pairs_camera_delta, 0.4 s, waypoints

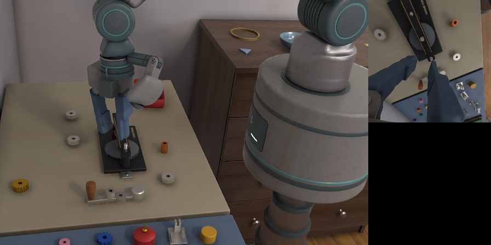R -134 20 991, 0 88 48, 90 21 -38, 29. Base. Camera 652, 10 -85 -52

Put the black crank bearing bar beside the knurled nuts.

position x=+6 y=-57 z=+54 rotation rx=+4.2 ry=-30.3 rz=-12.8 grip=+3
